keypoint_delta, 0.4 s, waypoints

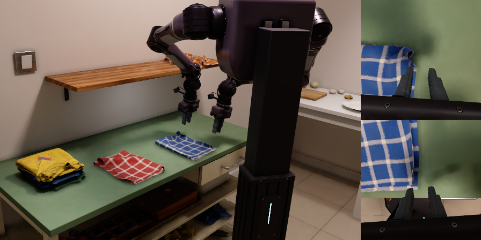R 200 618 1643, -17 98 -4, 67 14 73, 24. L 56 620 1763, -9 97 22, 68 -10 72, 25. Base. Camera 1492, 1 33 94, 100 -4 0

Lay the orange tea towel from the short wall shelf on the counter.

R499500500 L499500500 B498483512
